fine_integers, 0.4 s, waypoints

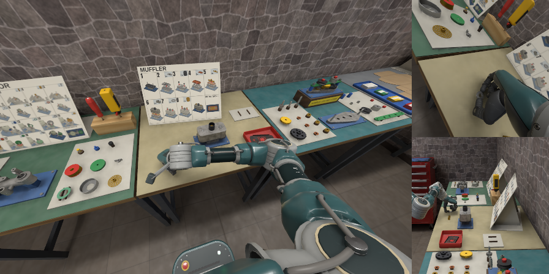R 455 51 -1, 0 1 -100, 87 49 1, 8, tips 18 30 106, 18 63 107, 6 44 67, -10 40 60, -21 40 54. Base. Head -16 49. Camera 129 -24 548, 63 -18 -75, -28 -96 0
45524,5109,-150,-15924,-27053,-181,770,1758,3048,10576,1783,6287,10700,633,4350,6679,-966,4032,5974,-2112,3966,5402,0,0,0,-2803,8486

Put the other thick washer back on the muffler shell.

47283,2070,4086,-15927,-27055,-178,0,1757,3716,10350,1886,5473,10380,633,4454,6372,-966,4132,5674,-2124,4092,5131,-10,9,-5,-2791,8480
